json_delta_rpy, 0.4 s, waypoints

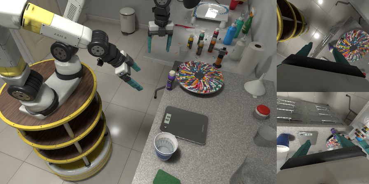R 572 39 211, 48 33 -82, -41 90 12, 104. L 610 242 247, -1 0 -100, 91 42 -1, 84. Camera 778 -541 804, -22 63 -75, 94 33 0

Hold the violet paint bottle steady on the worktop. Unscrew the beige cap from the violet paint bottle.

{"right": {"position": {"x": 26.4, "y": 56.7, "z": -40.3}, "rotation": {"roll": 5.2, "pitch": -15.1, "yaw": 8.7}, "grip": 0.92}, "left": {"position": {"x": 31.6, "y": -11.0, "z": -29.3}, "rotation": {"roll": 0.3, "pitch": -0.4, "yaw": -27.3}, "grip": 0.69}}
